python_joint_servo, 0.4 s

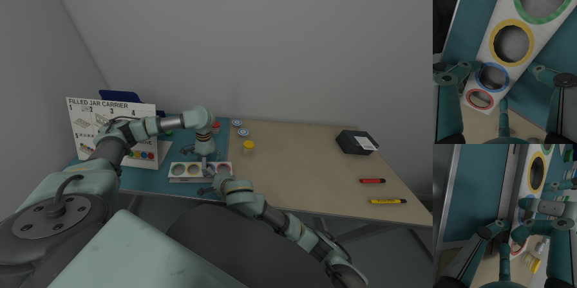R joints 38 2 -73 115 46 -100 104, 387 182 24, 43 53 -73, 84 7 54, 11, tips 0 3 146, 16 10 108, -16 9 109. L joints 61 50 -67 110 120 -118 2, 429 252 43, -11 -7 -99, 7 99 -8, 93, tips 0 53 147, 49 -27 147, -46 -30 146. Torso joints 347. Base. Head 26 46. Camera 98 37 583, 62 30 -72, 44 -90 0
right.servo_j([0.660, 0.038, -1.279, 2.008, 0.808, -1.749, 1.818])
right.gripper.move(0.011)
right.move_thumb(0.000, 0.003, 0.146)
right.move_index(0.016, 0.010, 0.108)
right.move_middle(-0.016, 0.009, 0.109)
left.servo_j([1.072, 0.875, -1.175, 1.925, 2.101, -2.067, 0.040])
left.gripper.move(0.093)
left.move_thumb(0.000, 0.053, 0.147)
left.move_index(0.049, -0.027, 0.147)
left.move_middle(-0.046, -0.030, 0.146)
torso.move(0.347)
base.move(0.000, 0.000, 0.000)
head.move(0.454, 0.801)

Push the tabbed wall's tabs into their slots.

right.servo_j([0.667, 0.036, -1.274, 1.998, 0.794, -1.740, 1.814])
right.gripper.move(0.021)
right.move_thumb(0.000, 0.017, 0.136)
right.move_middle(-0.016, 0.009, 0.108)
left.servo_j([1.067, 0.867, -1.186, 1.932, 2.104, -2.074, 0.026])
left.gripper.move(0.077)
left.move_index(0.039, -0.020, 0.147)
left.move_middle(-0.013, -0.038, 0.140)
